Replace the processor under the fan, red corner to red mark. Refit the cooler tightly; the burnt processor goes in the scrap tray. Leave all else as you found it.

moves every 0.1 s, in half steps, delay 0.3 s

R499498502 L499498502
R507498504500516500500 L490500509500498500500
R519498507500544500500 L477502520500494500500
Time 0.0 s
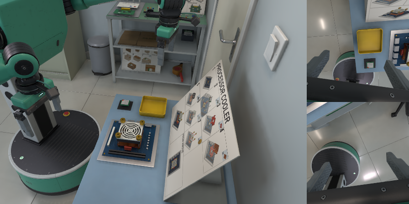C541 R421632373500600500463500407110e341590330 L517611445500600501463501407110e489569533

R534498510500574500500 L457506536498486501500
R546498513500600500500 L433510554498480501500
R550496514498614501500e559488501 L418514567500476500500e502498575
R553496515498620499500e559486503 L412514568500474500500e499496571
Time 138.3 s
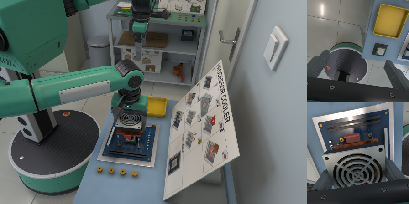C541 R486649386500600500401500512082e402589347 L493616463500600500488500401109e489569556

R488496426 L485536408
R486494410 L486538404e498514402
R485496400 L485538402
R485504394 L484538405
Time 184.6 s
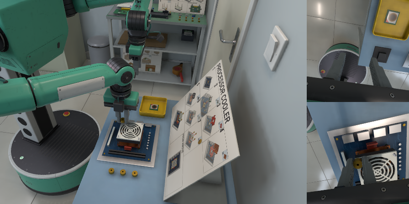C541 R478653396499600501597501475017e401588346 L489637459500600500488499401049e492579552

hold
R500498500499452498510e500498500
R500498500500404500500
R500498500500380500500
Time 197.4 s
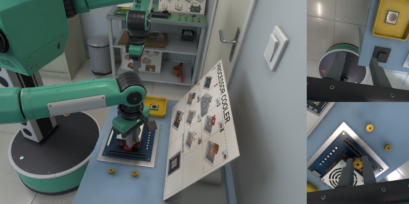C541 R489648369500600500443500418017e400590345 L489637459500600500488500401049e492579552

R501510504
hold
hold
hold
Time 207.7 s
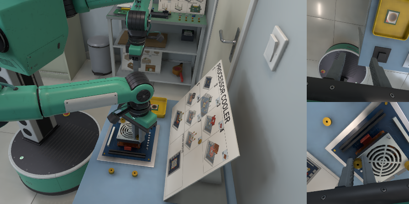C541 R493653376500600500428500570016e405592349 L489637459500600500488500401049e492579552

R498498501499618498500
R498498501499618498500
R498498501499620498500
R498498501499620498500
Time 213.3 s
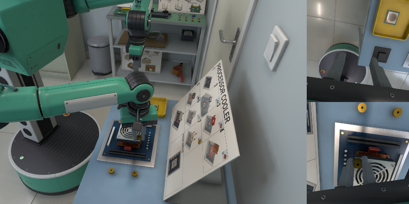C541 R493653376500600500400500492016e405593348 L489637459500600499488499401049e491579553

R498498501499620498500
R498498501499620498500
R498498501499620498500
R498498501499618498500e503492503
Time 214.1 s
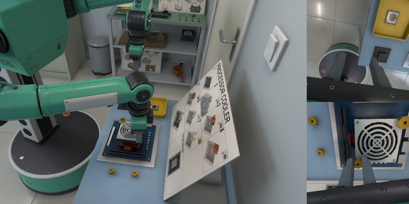C541 R493653376500600500506500600016e405591349 L489637459500600499488499401049e491579553

R498498501499620498500
R498498501501620498500
R498498501501618498500e507496504
R498498501499620498500
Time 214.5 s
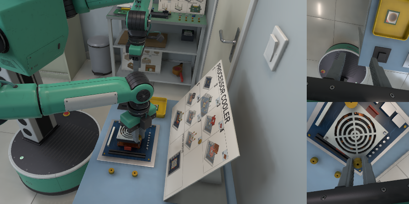C541 R493653376500600500580500560016e405590349 L489637459500600500488499401049e491579553

R498498501499620498500
R498498501499618498500
R498498501499610498500
R498498501499570498500e506492505
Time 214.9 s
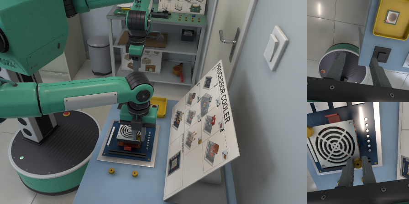C541 R493653376500600500598500478016e405589349 L489637459500600500488499401049e492579553

R500498500499528498500
hold
hold
R498498501500452500511
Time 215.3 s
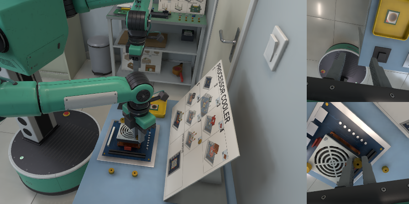C541 R493653376500600500566500425016e405588349 L489637459500600500488499401049e492579553

R498496501500404500500
R498496501500384500500
R498496501498380501500
R498496501498380501500
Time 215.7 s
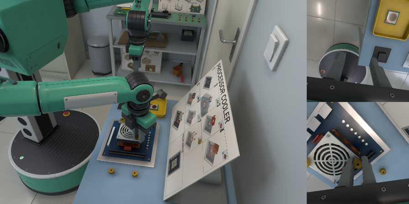C541 R493653376500600500581500441016e405588349 L489637459500600499488499401049e492579553

R498496501499380502500
R499498502499382502500
R499500502500382500500e507502504
R499500502500380500500
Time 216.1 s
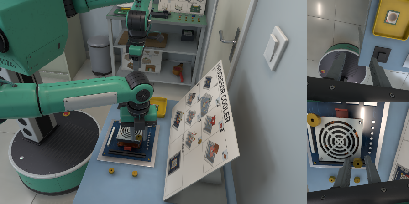C541 R493653376500600500597500522027e405590349 L489637459500600499488499401049e492579553

R498498501500380500500
R499498502501380502500
R498498501499382502500
R498498501498382501500
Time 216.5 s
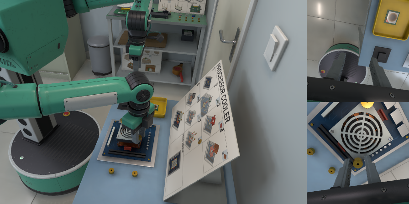C541 R493653376500600500547500588027e405590349 L489637459500600500488499401049e492579553

R498498501500382500500
R499498502501380502500
R499498502501380502500e503500503
R499498502500380500500
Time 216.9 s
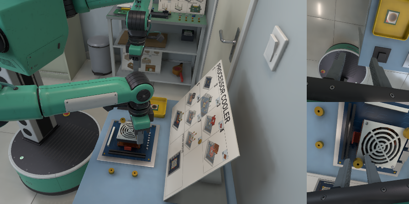C541 R493653376500600500464500593027e405591349 L489637459500600499488499401049e492579553

R498496501500380500500
R498496501500382500500
R498498501499382502500
R499500502499382502500
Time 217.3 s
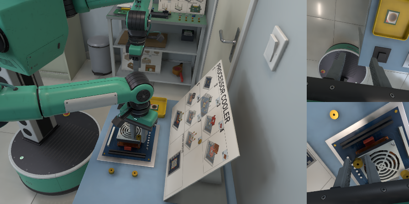C541 R493653376500600500406500533027e405592348 L489637459500600499488499401049e492579553

R499498502501380502500
R498498501500380500500e505502503
R498498501500380500500
R498498501498380501500
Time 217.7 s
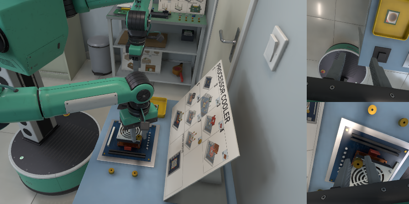C541 R493653376500600500413500451027e405593348 L489637459500600500488499401049e492579553

R498498501498390501500
R499498502500428500500
R499496502500472500500
hold
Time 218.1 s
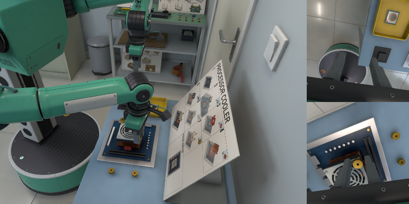C541 R493653376500600500480500402027e405593348 L489637459500600499488499401049e492579553

hold
R498500501500548500483
R498500501500596500500e506496505
R498500501500618500500
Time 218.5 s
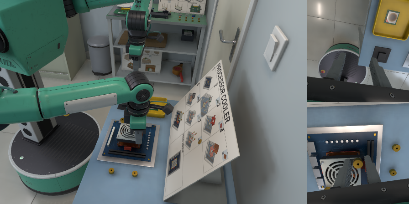C541 R493653376500600500502500400027e405594348 L489637459500600499488499401049e492579553

R498500501500618500500
R499500502499618498500
R499498502499620498493
R499498502499618498500
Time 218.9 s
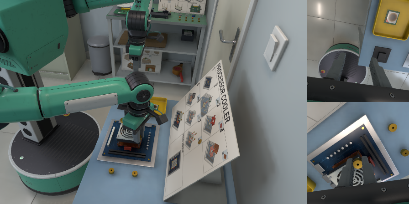C541 R493653376500600500441500419017e405593348 L489637459500600500488499401049e492579553

R499498502501618498500e507496504
R499498502501618498500
R499498502499620498500
R500498500499620498500
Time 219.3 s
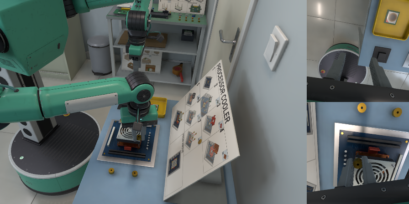C541 R493653376499600499400499491017e405593349 L489637459500600500488499401049e492579552

R501498502499620498500
R500498500499620496500e501494502
R500498500499618496500
R500498500499620498500
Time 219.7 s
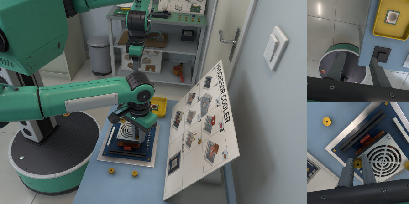C541 R493653376499600500429499570017e405592349 L489637459500600500488500401049e492579552

R500498500499620498500
R500498500498618499500
R500498500499618498500
R500498500499620498500e503494503
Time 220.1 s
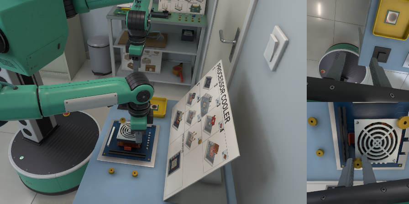C541 R493653376499600500507500600017e405591349 L489637459500600499488499401049e491579553

R500498500499620498500
R500498500499618498500
R500498500499618498500
R500498500499620498500
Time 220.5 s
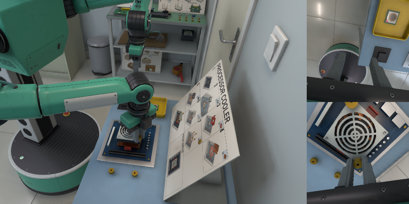C541 R493653376500600500580500560016e405591349 L489637459500600499488499401049e491579553

R500498500499620498500e506492505
R500498500499618498500
R500498500499612498500
R500498500498572499500
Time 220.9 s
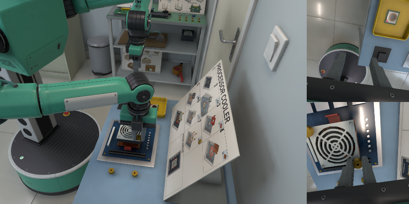C541 R493653376499600500598501479016e405590349 L489637459500600500488499401049e491579553

R500498500498528499500
hold
hold
R500498500500452500511
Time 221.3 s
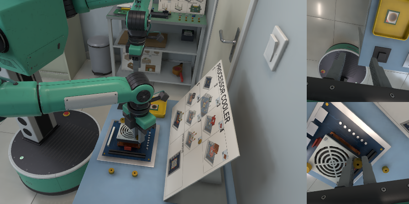C541 R493653376499600500566500425016e405588349 L489637459500600500488499401049e492579553

R500498500500404500500
R498498501500380500500
R496498501498378501500
R499496502498380501500e503500503
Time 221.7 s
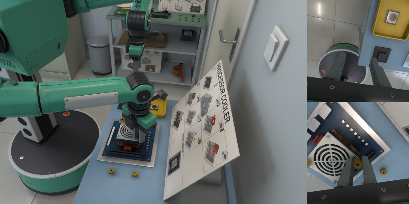C541 R493653376499600500580501440027e406588349 L489637459500600499488499401049e492579553

R499496502500382500500
R499496502500382500500
R498498501501380502500
R498500501499380502500
